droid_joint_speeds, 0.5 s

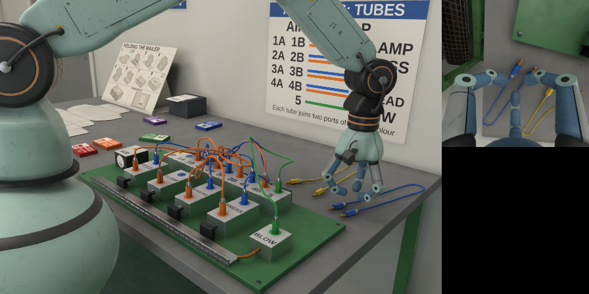R joints 44 51 78 6 46 -108, 416 -418 36, -1 0 -100, 49 87 0, 27, tips 0 -21 132, 18 11 132, -19 11 132. Torso joints 292. Base. Camera -350 -575 406, 79 51 -34, 54 -84 0

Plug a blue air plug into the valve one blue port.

[-0.01, 0.05, 0.02, 0.01, -0.07, -0.02, 0.81, 0.000, 0.000, 0.000, 0.000, 0.000, 0.000, 0.000, 0.000, 0.000, 0.000, 0.000, 0.000, 0.000]
